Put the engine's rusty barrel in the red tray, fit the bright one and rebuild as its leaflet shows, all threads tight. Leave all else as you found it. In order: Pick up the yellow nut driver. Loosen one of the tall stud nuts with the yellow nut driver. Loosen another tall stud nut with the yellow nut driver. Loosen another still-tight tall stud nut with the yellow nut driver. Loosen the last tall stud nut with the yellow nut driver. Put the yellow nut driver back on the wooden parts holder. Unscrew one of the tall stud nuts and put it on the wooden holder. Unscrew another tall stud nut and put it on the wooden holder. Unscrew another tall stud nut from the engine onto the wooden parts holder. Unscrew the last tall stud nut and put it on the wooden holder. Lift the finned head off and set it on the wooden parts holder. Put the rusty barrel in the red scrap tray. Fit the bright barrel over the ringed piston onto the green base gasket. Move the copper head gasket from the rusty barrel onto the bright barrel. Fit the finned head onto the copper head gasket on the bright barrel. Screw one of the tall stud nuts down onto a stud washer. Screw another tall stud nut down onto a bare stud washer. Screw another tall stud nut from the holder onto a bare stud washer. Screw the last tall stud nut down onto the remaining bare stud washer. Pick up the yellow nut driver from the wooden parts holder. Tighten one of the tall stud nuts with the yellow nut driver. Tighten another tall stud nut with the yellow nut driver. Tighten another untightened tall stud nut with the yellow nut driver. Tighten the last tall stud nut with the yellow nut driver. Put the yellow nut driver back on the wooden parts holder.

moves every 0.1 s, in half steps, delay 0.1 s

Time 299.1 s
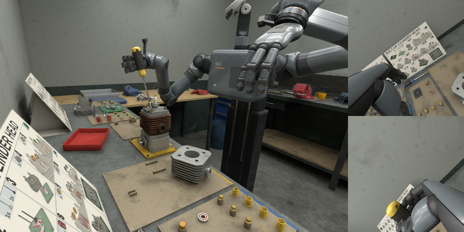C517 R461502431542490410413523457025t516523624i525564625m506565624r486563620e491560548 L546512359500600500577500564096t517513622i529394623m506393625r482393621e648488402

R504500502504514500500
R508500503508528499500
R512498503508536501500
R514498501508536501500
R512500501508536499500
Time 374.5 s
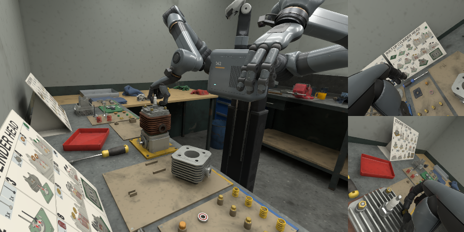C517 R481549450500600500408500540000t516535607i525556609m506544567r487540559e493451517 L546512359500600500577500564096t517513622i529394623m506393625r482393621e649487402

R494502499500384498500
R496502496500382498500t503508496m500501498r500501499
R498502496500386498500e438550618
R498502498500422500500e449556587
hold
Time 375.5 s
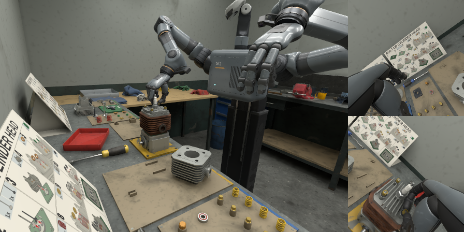C517 R480549449499600500425499434000t516535606i525556609m506545563r486542557e480458545 L546512359500600500577500564096t517513622i529394623m506393625r482393621e648487402

R500500500500548500500r500499501
R502500502500590502500t500498500i500502500e521480416
R504500502500612502500t500498500i500502500
R506500500500618502500t500496500i500504500e535492393
R506500500500618502500
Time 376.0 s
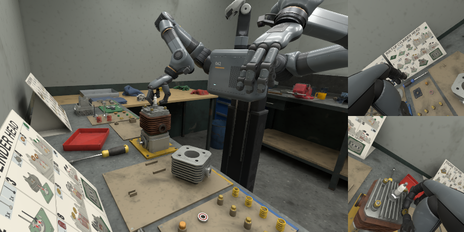C517 R481549450500600499400500496002t516533607i525559609m506545563r487542557e485456525 L546512359500600500577500564096t517513622i529394623m506393625r482393621e649487402

R506498500502618502500t501497500m500500501
R506498500502606502500t501500501i500502500m500499505r500499504e524520426
R506498498502592502500t501500501i500501500m500498507r500499505
R506500500502580500500m500499507r500499506e538502449
R502500500500552500500m500500506r500499505e543486462
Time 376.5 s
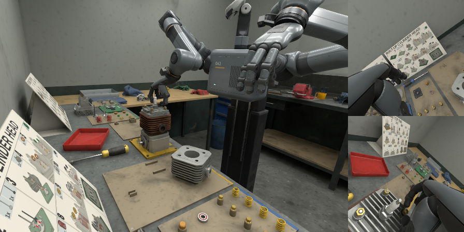C517 R482549449500600500435500576006t517530607i525562609m506544568r487541561e490460509 L546512359500600500577500564096t517513622i529394623m506393625r482393621e649487402

Rm500501504r500500504
R500498500500504500500
R500500502m500500502
Rt500502500i500498500m500500501r500500501
Rt500505500i499495500
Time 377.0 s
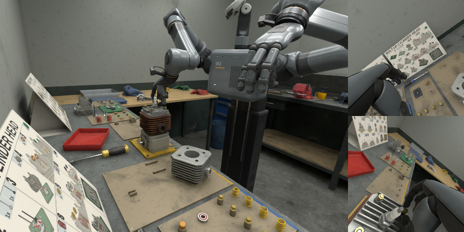C517 R482549449500600500455500589006t517530608i525562609m506544575r487541566e495458504 L546512359500600500577500564096t517513622i529394623m506393625r482393621e649487402

hold
Ri499495500
R500500500500498500500t500502500i500500499
R500500500t500499500i500498499
Rt501502498i500495497m500500498r500500498
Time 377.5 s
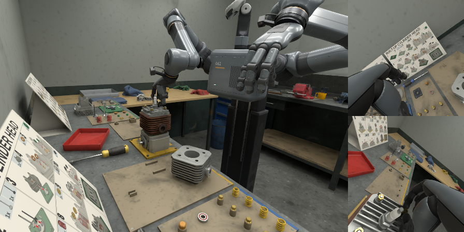C517 R482549449500600500454500589000t517535608i525559609m506544575r487540567e495458505 L546512359500600500577500564096t517513622i529394623m506393625r482393621e648487402

Rt501506497i499492496m500500497r500500497
R500500500500498500500t501508496i499491495m500500497
R500498500500496500500i499491496m500500497r500500497
R500498500500490500500t502508497m500500497r500500497
R498500500500454500500t502505498i500494497m500500497r500500497
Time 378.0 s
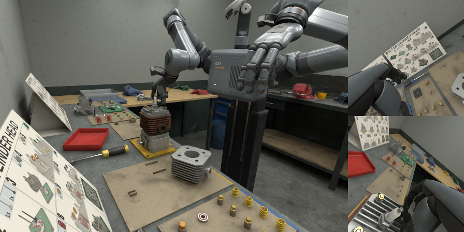C517 R482549449500600500451500587000t516536607i525556609m506544570r487541562e495457505 L546512359500600500577500564096t517513622i529394623m506393625r482393621e648487402

R496500502500410500500t502503499i500496498m500500497r500500497e498468542
R494500502500388500500t502504498i499495497m500500497
R494500502502382500500t502505498i499494497m500500497r500501497
R492500501502382498500t502506497i499493496m500500497e473480589
R492502499500384498500t502507497i499492496r500501498e468490599
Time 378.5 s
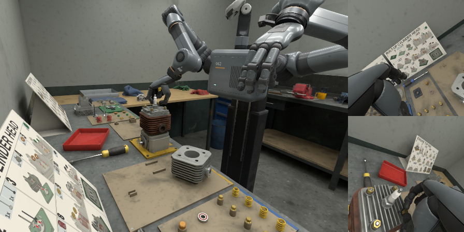C517 R481549450500600501400500506000t516535607i525556609m506544565r487541558e491450522 L546512359500600500577500564096t517513622i529394623m506393625r482393621e648487402

R496502496500384498500t503508497m500501498r500501499e449520611
R498502496500388498500r500501499e432556618
R498502498498426498500i499492495
Re481526536
hold
